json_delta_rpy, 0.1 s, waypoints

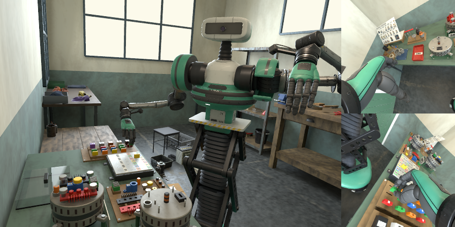R 124 -470 71, 6 8 -100, 58 81 9, 2, tips 15 40 123, 24 56 125, 6 57 124, -10 40 61, -21 40 55. L 379 330 440, 0 0 -100, -100 0 0, 96, tips 15 12 123, 21 -106 124, 4 -106 125, -13 -107 122, -28 -104 102. Base. Camera 1162 345 554, -86 -46 -22, -49 87 6

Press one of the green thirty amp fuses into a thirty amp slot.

{"right": {"position": {"x": 34.5, "y": 37.6, "z": 24.5}, "rotation": {"roll": 0.9, "pitch": -0.2, "yaw": 0.0}, "grip": 0.00, "thumb": {"thumb_x": 8.5, "thumb_y": 46.1, "thumb_z": -32.8}, "index": {"index_x": -6.4, "index_y": -26.3, "index_z": -14.1}, "middle": {"middle_x": -1.3, "middle_y": -24.1, "middle_z": -15.1}, "ring": {"ring_x": 0.0, "ring_y": 0.0, "ring_z": -2.1}, "little": {"little_x": 0.0, "little_y": 0.0, "little_z": -2.0}}, "left": {"position": {"x": 0.4, "y": -0.3, "z": 0.0}, "rotation": {"roll": 0.0, "pitch": 0.2, "yaw": -0.1}}, "base": {"forward": 0.1, "left": 0.0, "turn_left": 0.0}}
